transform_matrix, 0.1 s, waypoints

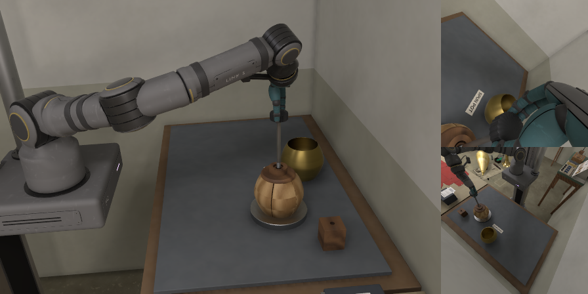R 590 41 299, 1 -1 -100, 23 97 -1, 34, tips 14 15 105, 18 62 105, 4 62 105. Base. Camera 425 -871 694, 2 89 -46, 100 -6 -5
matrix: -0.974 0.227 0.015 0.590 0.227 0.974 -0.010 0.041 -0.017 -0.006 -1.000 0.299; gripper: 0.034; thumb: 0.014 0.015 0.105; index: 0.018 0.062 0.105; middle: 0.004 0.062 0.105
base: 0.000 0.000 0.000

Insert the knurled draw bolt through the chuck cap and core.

matrix: -0.974 0.226 0.014 0.591 0.226 0.974 -0.010 0.042 -0.016 -0.006 -1.000 0.292; gripper: 0.020; thumb: 0.015 0.042 0.096; index: 0.018 0.044 0.100; middle: 0.004 0.051 0.102
base: 0.000 -0.001 0.000
